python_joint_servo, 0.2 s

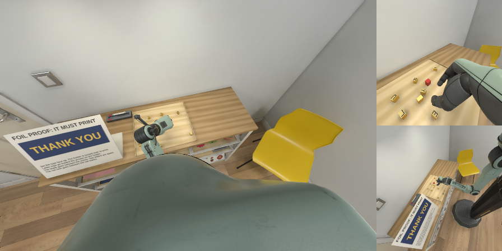R joints -11 -1 123 -35 -90 87, 569 -19 90, 48 13 -87, 25 -97 0, 18, tips 20 31 148, 20 83 150, 8 52 89, -13 48 79. Torso joints 686. Base. Camera 94 -24 791, 49 -18 -85, -35 -94 0
arm.servo_j([-0.199, -0.024, 2.148, -0.618, -1.572, 1.520])
arm.gripper.move(0.018)
arm.move_thumb(0.020, 0.031, 0.148)
arm.move_index(0.020, 0.083, 0.150)
arm.move_middle(0.008, 0.052, 0.089)
arm.move_ring(-0.013, 0.048, 0.079)
torso.move(0.686)
base.move(0.000, 0.000, 0.000)

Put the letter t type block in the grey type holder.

arm.servo_j([-0.181, 0.039, 2.129, -0.581, -1.648, 1.335])
arm.gripper.move(0.014)
arm.move_thumb(0.020, 0.033, 0.148)
arm.move_index(0.020, 0.081, 0.149)
arm.move_middle(0.008, 0.052, 0.087)
arm.move_ring(-0.013, 0.048, 0.078)
